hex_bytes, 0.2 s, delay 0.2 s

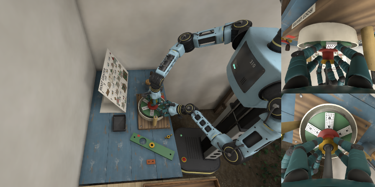R 105 857 592, 0 100 0, -44 0 90, 24, tips 19 -20 130, 19 20 130, -19 26 131, -19 -24 131. L 162 893 559, -71 58 41, -51 -2 -86, 34, tips 19 26 131, 19 -24 131, -19 -23 131, -19 24 131. Base. Camera 959, 2 79 61, 100 -2 0

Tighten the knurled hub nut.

800800800800800800A3A7F676881A8008CF82D8008C982D80072A82D800800800800800800C85800800800800800800800800800800800800800800800
